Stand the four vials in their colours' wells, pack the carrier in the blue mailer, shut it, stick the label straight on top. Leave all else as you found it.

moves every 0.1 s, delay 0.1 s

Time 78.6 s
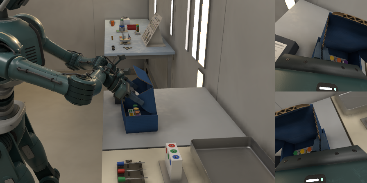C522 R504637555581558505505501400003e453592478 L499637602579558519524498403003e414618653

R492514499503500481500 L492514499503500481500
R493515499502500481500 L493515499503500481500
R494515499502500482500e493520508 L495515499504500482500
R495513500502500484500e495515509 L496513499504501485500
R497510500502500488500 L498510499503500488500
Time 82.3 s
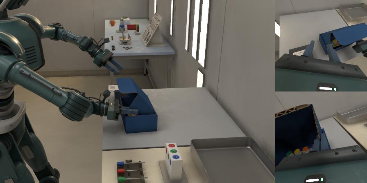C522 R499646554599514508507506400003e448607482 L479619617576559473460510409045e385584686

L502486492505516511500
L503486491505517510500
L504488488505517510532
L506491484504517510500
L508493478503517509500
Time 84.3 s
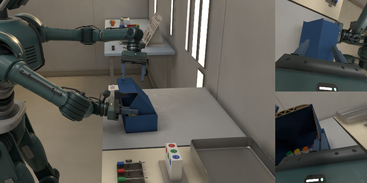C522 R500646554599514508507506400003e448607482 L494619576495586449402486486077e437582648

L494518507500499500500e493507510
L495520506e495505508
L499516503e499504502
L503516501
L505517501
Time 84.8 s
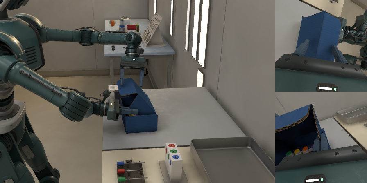C522 R500646554599513508507506400003e448607482 L493626578496586449402486485077e435584651

L508516502
L509514502500500500496
L510512502
L509511501500500500495
L508509501
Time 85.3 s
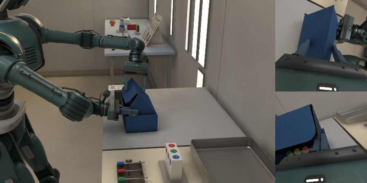C522 R500646554599513507507505400003e448607482 L497633579495585448402486485070e436587648

L506508501501500500496
L505506501
L504505501
hold
hold
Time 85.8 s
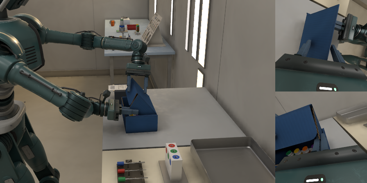C522 R500646554599513507507505400003e448607482 L499634579495586449402485486066e437588645

hold
R499500500501500501514
hold
hold
hold
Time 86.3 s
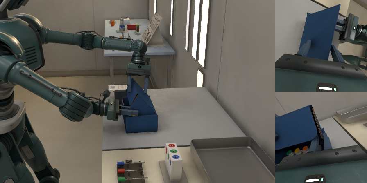C522 R499646554599514507506506400017e448607482 L499635579495586449402485486066e437588645

R499500500 L501502500
R489499499
R475497498
R460495496e496505495
R454492492499500500534e495505494 L500502499500500498500
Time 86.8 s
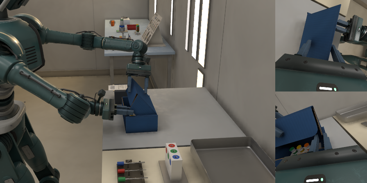C522 R492645554599514507506506400017e447608481 L499635580495586449402486485066e437588645

R461489478e495500482 L499507496501501492500
R475486463500500499500e494492467 L497511493502502485500
R486484452e492483455 L494514494503502482500
R493483449e488478451 L493514496503501482500
R496483450e484476451 L492515498502501483500
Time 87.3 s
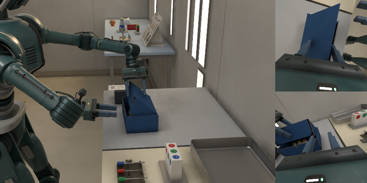C522 R477639537599514508507506400049e444606468 L498639578512587451401507487066e433590651

R497485453e478479452 L491515498502501485500
R497488463 L491513498501500494500
R498492474 L491510498499500504503
R499496487 L492509498498500512500
R500499496 L493508499498500515515
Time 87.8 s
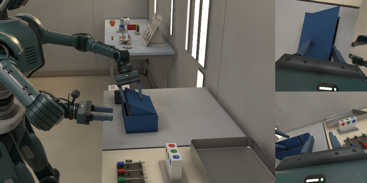C522 R475632518599514508507506400051e434596447 L494644577523585452403520488071e428593657

R501500500 L493502499
L492495498500500503500
L483488497500501501500
L476486496500500503500
L475492497
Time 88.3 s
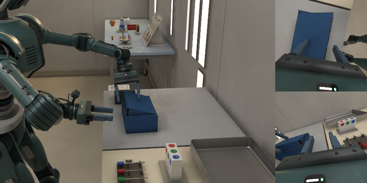C522 R475632518599514507507506400051e433595445 L488642576514586451401509488084e429592656

L480499497e494496509
L487508499
L493513499
L495517500
L496517500
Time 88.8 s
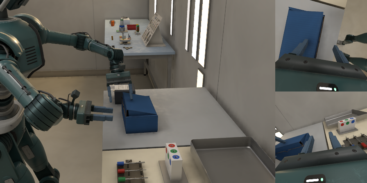C522 R475632518599514507507506400051e433595445 L481644575513586451401507487084e426592660

L497515500
L498514500
L499511500
L500507500
L500505500
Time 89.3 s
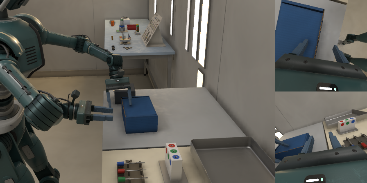C522 R475632518599514507507506400051e433595445 L480650575513586451401508487084e425595660

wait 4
R501501500
hold
hold
R501500500
hold
L500503500500500502494
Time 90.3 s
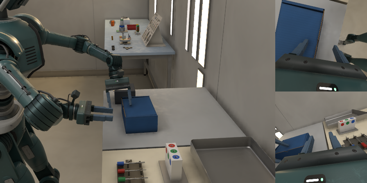C522 R475632518599514507507506400051e433595445 L480650575514586451401509487084e425595660

L499493503501500501500
L497483509502499499500
L493483523506498493494
L489492537509497488500
L486499545511496486494
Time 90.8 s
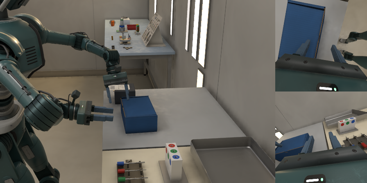C522 R475632518599514507507506400051e433595445 L478645582520588457402516486072e422592664

L486500547512495485500
L486499547512495485494
L486499547512496485500
L486499547512496485500
L485499547512495485500
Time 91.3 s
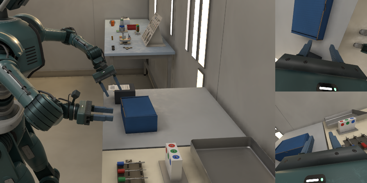C522 R475632518599514508507506400051e433595445 L471645607547585478412545485059e404588679

L486498546512495485500
L486498546513496485500
L486498545512496485500
L487498542511496486500
L490498533509497489500
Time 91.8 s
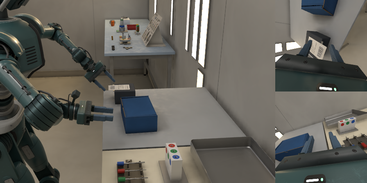C522 R475632518599514508507506400051e433595445 L463644631570572500429569490059e382583687

L493498523506498492500
L496498512503499496500
hold
hold
hold
hold
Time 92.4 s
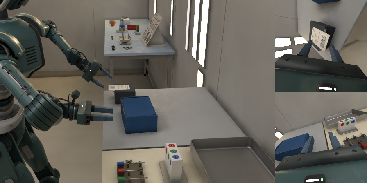C522 R475632518599514507507506400051e433595445 L461643639576565506436576494059e373579688

R504499505498496501460 L507507504
R509498510497491502460 L514514508
R513497515496486503460 L517516507
R515497518494483504463 L515513503500500500460
R516496519494482504500e500475492 L507506501500500499460
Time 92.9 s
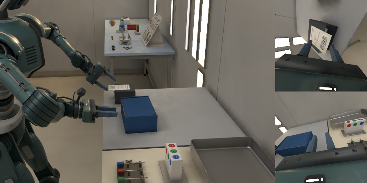C522 R479631523596518521521502402024e433591443 L466648641576565507436576494058e376582688

R516496519494482504500 L500501500500500500460
R516497519494482504500 L497497500500500500460
R515498520494481504500 L498497500500500500465
R515499520494481504500 L498498500
R515500520493481504500 L498499500
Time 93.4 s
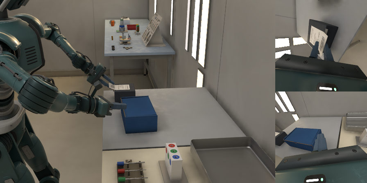C522 R488630533583528549552494415000e433580440 L466648641576564506436576494013e377583688

R514501519494481504500e508479505 L499499500
R513501518494482504500e510482509 L499500500
R508500511496489503500
hold
hold
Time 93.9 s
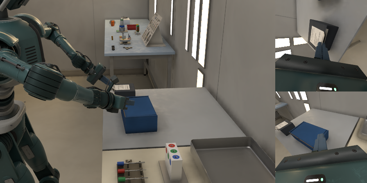C522 R494630540566538566573491432000e436572443 L466648641577564506436577494000e376582688

hold
hold
hold
R499500501
hold
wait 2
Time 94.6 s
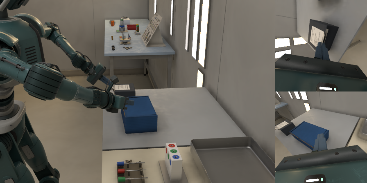C522 R494630540566538565573491432000e436571443 L466648641577564506436577494000e376582688

R505501508497492502500 L493494499
R511502515495485503500 L488485499
R515502518494482504500 L487475499
R514504517494481504500 L492467498
R514504517494481504500 L496460493500499500500
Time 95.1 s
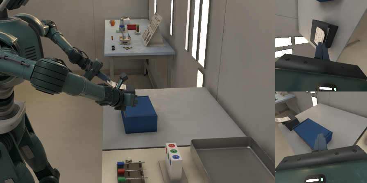C522 R498631546549545575586491449000e440569447 L462640641576564506436577494000e373579689

R513506516494481504500 L502458485
R512508516494482504500 L512470472e529507498
R512510515493482504500 L523486462
R513511515493482504500 L529496456500499500500
R513511514494482504500 L529500455
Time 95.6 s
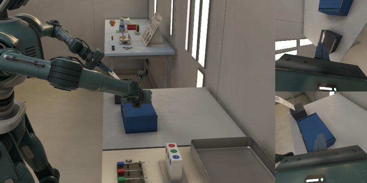C522 R505635555519556580598493482000e448571459 L468626628576564507436577494000e382580688

R511511513494482504500 L528501455
R510511512494483504500 L529501455
R508511509496488503500 L529500455e553513464
R505509506498492502500 L529500455501499500500e550510461
R502506502 L528501455e544508459
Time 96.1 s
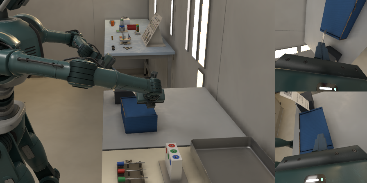C522 R511641561493564577599499510000e456578479 L483626604576564508436576493000e413591673

L528501455
L527500457
R501500499 L525500461
L520500469499500499500
L513500479
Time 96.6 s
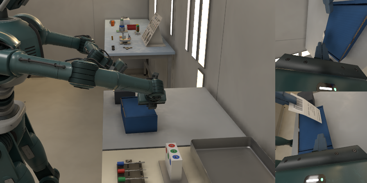C522 R511642561491564576599500512000e456579482 L497627582576565509436576493000e432594650

L507500489
L502499496500500500500
L500500500
hold
hold
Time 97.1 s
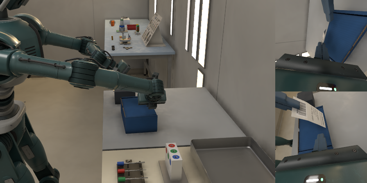C522 R511642561491564576599500512000e456579482 L499627578576564509436576492000e435595645

L500500500
R499500501499499500500 L499505499
R498499504 L498513498500499500500
R497499507500498500500 L495518498
R498499507 L491517498
R499500507 L488516499
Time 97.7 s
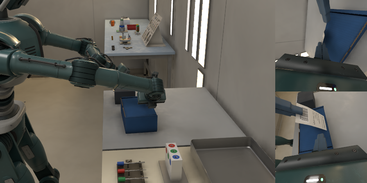C522 R510641562490565576599500513000e457579483 L498631577576564510436576492000e435597644

R499500508 L487516499e497506501
R498502510 L488517499
R498502513 L491518498
R497504517 L493517499
R497505523 L495517499
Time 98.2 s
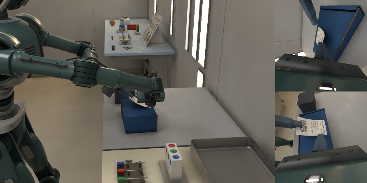C522 R510642567489564576599500514000e457580486 L492640576576564510436577492000e433601644

R497507524 L497514500
R497508522 L499511500
R498509516 L499508500
R498508510
R499505504 L500501500
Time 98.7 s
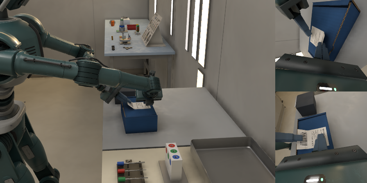C522 R508645578489564576599500514000e457583495 L491646576576564510436576492000e431605644

R500502502
hold
R500500500
hold
R500501499
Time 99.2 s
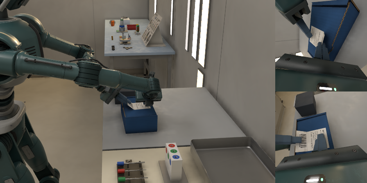C522 R508647580489564576599500514000e457584496 L490647576576564510436576492000e431605644

R500503500
R500504500
R500505500
R500505500
R500505500
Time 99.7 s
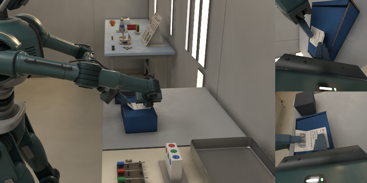C522 R508648579489564576599500514000e457585497 L490647576576565510436576492000e431605644

R500500500
hold
hold
hold
hold
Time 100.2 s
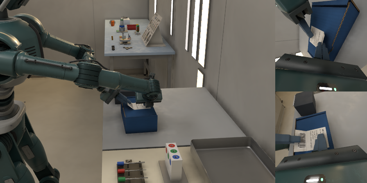C522 R508648579489564576599500514000e457585497 L490647576576565510436576491000e431605644

hold
R499495500
R496490500
R485492498
R474499496
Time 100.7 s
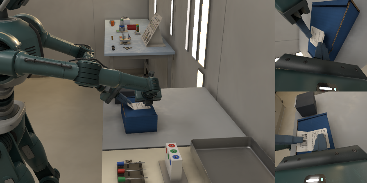C522 R507646579489564576599500514000e457583495 L490647576576565510436576492000e431605644

R479507496
R490512498
R497511500500500500500
hold
hold
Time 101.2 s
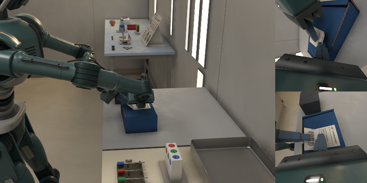C522 R500649578490564576599499514000e457582488 L490647576576565510436576492000e431605644

hold
R500504500 L500500500500500500512
hold
hold
hold
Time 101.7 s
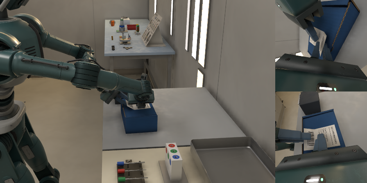C522 R500648578490564576599499514000e457582488 L491647576576564510436576491012e431605644

L499499500500500500503
L499497500
L497495500
L491491499
L485486497500500500510
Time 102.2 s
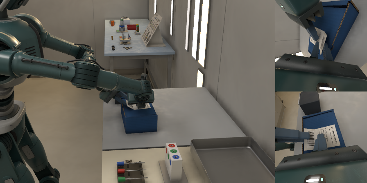C522 R500648578490564576599499514000e457582488 L489645576576564510436576491015e431605644

L480483497
R499503500 L479481499500500500516
R499498500 L485481513
R496494499 L492482527500500500521
R482493498 L495484533
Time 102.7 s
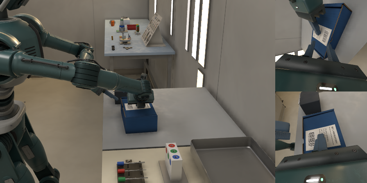C522 R499648578490564576599500514000e457582488 L480636579576564510436577491044e430603647

R470498496 L496485529
R474505496 L498491517
R488510498
R497509499
R500504500 L500500500
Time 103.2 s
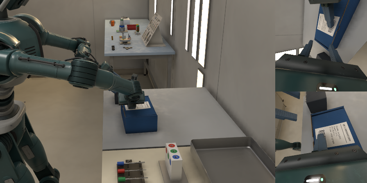C522 R490649577490564576599500513000e456578481 L479631589576564509436577492055e425598658

hold
hold
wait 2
R500495498 L500494503
R500485494499500500540 L500487507e500489506
R501477484500500500540 L499483509
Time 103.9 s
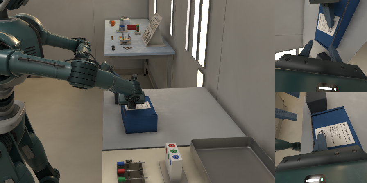C522 R490649577490564576599500514000e456578481 L479630589576564510436577492055e425598658

R501477471500500500540 L499482509
R502479462500500500540 L499484507
R503481459500500500540 L499486506
R502484461500500500532 L499492504
R501486466
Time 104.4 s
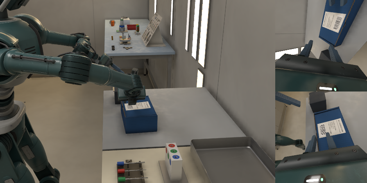C522 R490637562490564576599500513037e452570467 L479622593576564509436577492055e424593662

R501489474
R501493482
R501496491
hold
R500500500
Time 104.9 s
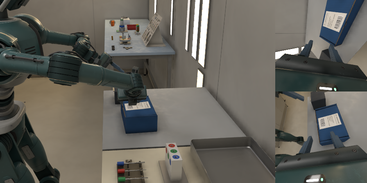C522 R491632549490564576599500513060e448567458 L478621594576564510436577492055e424592662

hold
hold
hold
hold
hold
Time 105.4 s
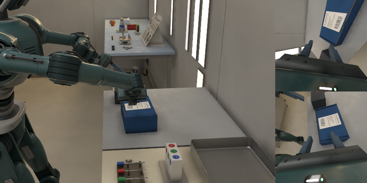C522 R491632549490564576599500513060e448567458 L479621594576564510436577492055e424592662

hold
hold
hold
hold
hold
